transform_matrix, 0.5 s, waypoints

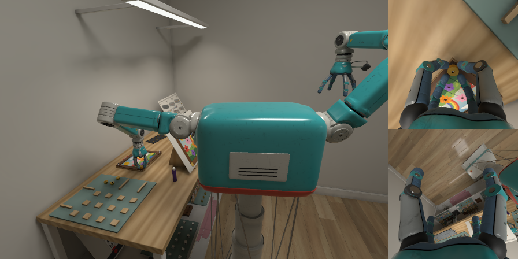R 278 -394 465, 0 0 -100, 0 100 0, 126, tips 0 -73 123, 72 0 123, 0 72 123, -72 0 123. L 265 601 37, -1 0 -100, -96 29 1, 27, tips 0 20 122, 20 0 123, 0 -20 123, -20 0 123. Base. Camera -747 111 654, 93 15 -35, 14 -99 -4
right matrix: -1.000 0.000 -0.001 0.278 0.000 1.000 0.002 -0.394 0.001 0.002 -1.000 0.465; gripper: 0.126; thumb: 0.000 -0.073 0.123; index: 0.072 0.000 0.123; middle: 0.000 0.072 0.123; ring: -0.072 0.000 0.123
left matrix: -0.293 -0.956 -0.009 0.265 -0.956 0.293 0.003 0.601 -0.001 0.010 -1.000 0.037; gripper: 0.027; thumb: 0.000 0.020 0.122; index: 0.020 0.000 0.123; middle: 0.000 -0.020 0.123; ring: -0.020 0.000 0.123
base: 0.000 0.000 0.000

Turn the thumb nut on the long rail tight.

right matrix: -1.000 0.000 -0.002 0.279 0.000 1.000 0.002 -0.395 0.002 0.002 -1.000 0.465
left matrix: -0.310 -0.951 -0.010 0.265 -0.951 0.310 0.004 0.601 -0.001 0.010 -1.000 0.038; gripper: 0.019; thumb: 0.000 0.017 0.122; index: 0.017 0.000 0.123; middle: 0.000 -0.016 0.123; ring: -0.017 0.000 0.123
